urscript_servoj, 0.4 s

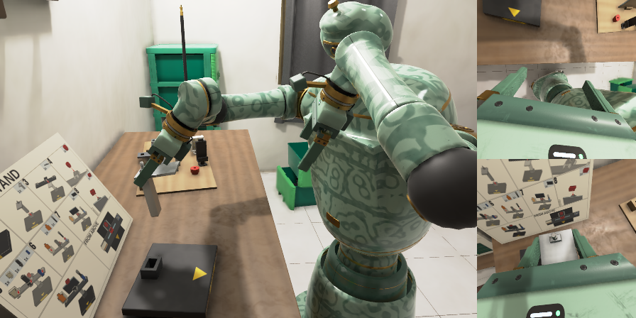R joints 104 7 -70 81 100 -142 -42, 656 -51 990, 56 -25 -79, -40 -91 0, 59. L joints 116 39 -53 141 -106 112 40, 337 85 1047, 21 -38 -90, -55 -81 21, 110. Torso joints 184. Base. Camera 724 627 1302, -36 -84 -39, -92 40 0
servoj([1.8238, 0.1170, -1.2199, 1.4153, 1.7429, -2.4702, -0.7319]) # right
rq_move(117) # right
servoj([2.0326, 0.6789, -0.9267, 2.4545, -1.8427, 1.9546, 0.6940]) # left
rq_move(0) # left
set_torso([0.184])
set_base([0.000, 0.000, 0.0000])

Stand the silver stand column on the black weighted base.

servoj([1.8002, -0.1986, -1.3322, 1.0607, 1.3834, -2.2661, -0.8193]) # right
rq_move(141) # right
servoj([2.0322, 0.6784, -0.9261, 2.4546, -1.8428, 1.9535, 0.6950]) # left
set_base([0.000, 0.000, 0.0003])
